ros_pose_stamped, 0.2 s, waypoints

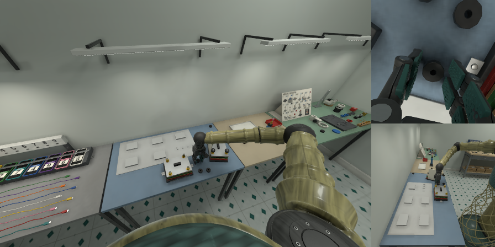R 621 -292 25, 0 0 -100, -2 100 0, 43. Base. Camera 131 -28 830, 73 -25 -64, -32 -95 0
pose: {position: {x: 0.6212, y: -0.2917, z: 0.0249}, orientation: {x: -0.010, y: 1.000, z: -0.001, w: 0.001}}
gripper: {position: 0.0431}
base: {forward: 0.0000, left: 0.0000, turn_left: 0.000}

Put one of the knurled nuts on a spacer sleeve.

pose: {position: {x: 0.6215, y: -0.2914, z: 0.0247}, orientation: {x: -0.005, y: 1.000, z: -0.002, w: 0.000}}
gripper: {position: 0.0201}
base: {forward: -0.0005, left: 0.0000, turn_left: 0.000}
